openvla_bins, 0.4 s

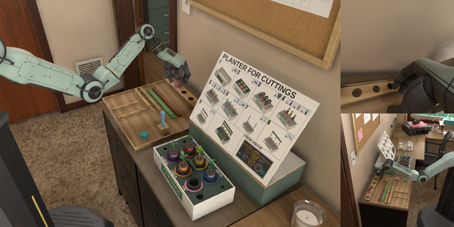R 33 -159 1368, 7 81 58, 95 12 -28, 38, tips 19 28 149, 31 84 150, 8 84 150, -13 49 80. Base. Camera 1604, -2 -80 -60

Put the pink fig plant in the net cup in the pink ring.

127 89 190 127 111 115 83 128 128 128 128 128 128 128 128 128 128 128 128 128 128 128
